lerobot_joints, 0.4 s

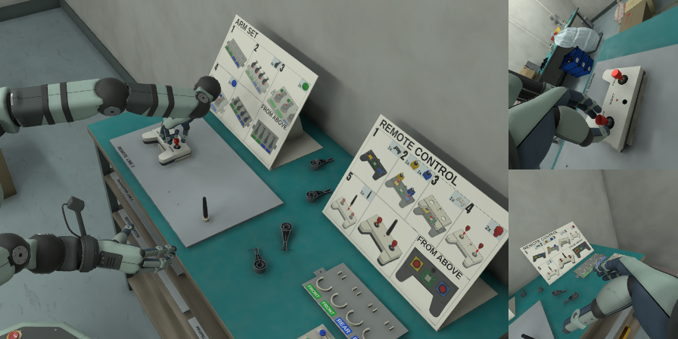R joints 144 58 45 134 28 28 34, 511 -129 263, 41 82 -40, 86 -50 -13, 81, tips 13 -10 103, 18 89 104, 3 90 105, -11 90 102. L joints 98 10 -23 37 54 -104 106, 482 430 63, 0 0 -100, 100 6 0, 23, tips 12 -22 105, 20 -57 105, 5 -57 106, -8 -34 55. Torso joints 688. Base. Camera 715 -875 1099, -1 75 -66, 100 1 0
{"right_j1.pos": 143.9, "right_j2.pos": 57.7, "right_j3.pos": 45.3, "right_j4.pos": 134.5, "right_j5.pos": 28.2, "right_j6.pos": 28.5, "right_j7.pos": 34.1, "right_grip.pos": 100, "right_thumb_x.pos": 12.5, "right_thumb_y.pos": -10.3, "right_thumb_z.pos": 103.3, "right_index_x.pos": 17.8, "right_index_y.pos": 89.0, "right_index_z.pos": 104.3, "right_middle_x.pos": 3.3, "right_middle_y.pos": 89.6, "right_middle_z.pos": 105.3, "right_ring_x.pos": -10.6, "right_ring_y.pos": 89.9, "right_ring_z.pos": 102.2, "left_j1.pos": 98.1, "left_j2.pos": 10.2, "left_j3.pos": -23.4, "left_j4.pos": 37.3, "left_j5.pos": 53.7, "left_j6.pos": -104.2, "left_j7.pos": 105.7, "left_grip.pos": 29, "left_thumb_x.pos": 12.1, "left_thumb_y.pos": -21.8, "left_thumb_z.pos": 104.5, "left_index_x.pos": 19.8, "left_index_y.pos": -57.3, "left_index_z.pos": 105.5, "left_middle_x.pos": 5.5, "left_middle_y.pos": -57.5, "left_middle_z.pos": 105.6, "left_ring_x.pos": -8.1, "left_ring_y.pos": -34.1, "left_ring_z.pos": 55.3, "t1.pos": 687.5, "forward.pos": 0.0, "left.pos": 0.0, "turn_left.pos": 0.0}

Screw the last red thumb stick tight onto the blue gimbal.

{"right_j1.pos": 143.8, "right_j2.pos": 57.7, "right_j3.pos": 45.3, "right_j4.pos": 134.5, "right_j5.pos": 28.1, "right_j6.pos": 28.5, "right_j7.pos": 34.0, "right_grip.pos": 100, "right_thumb_x.pos": 12.5, "right_thumb_y.pos": -10.3, "right_thumb_z.pos": 103.3, "right_index_x.pos": 17.8, "right_index_y.pos": 89.0, "right_index_z.pos": 104.3, "right_middle_x.pos": 3.3, "right_middle_y.pos": 89.6, "right_middle_z.pos": 105.3, "right_ring_x.pos": -10.6, "right_ring_y.pos": 89.9, "right_ring_z.pos": 102.2, "left_j1.pos": 99.7, "left_j2.pos": 10.7, "left_j3.pos": -21.4, "left_j4.pos": 39.4, "left_j5.pos": 50.5, "left_j6.pos": -101.8, "left_j7.pos": 109.4, "left_grip.pos": 16, "left_thumb_x.pos": 13.1, "left_thumb_y.pos": -26.8, "left_thumb_z.pos": 104.5, "left_index_x.pos": 19.9, "left_index_y.pos": -52.3, "left_index_z.pos": 105.5, "left_middle_x.pos": 5.5, "left_middle_y.pos": -51.5, "left_middle_z.pos": 105.6, "left_ring_x.pos": -8.1, "left_ring_y.pos": -33.9, "left_ring_z.pos": 54.7, "t1.pos": 687.9, "forward.pos": 0.0, "left.pos": 0.1, "turn_left.pos": 0.0}
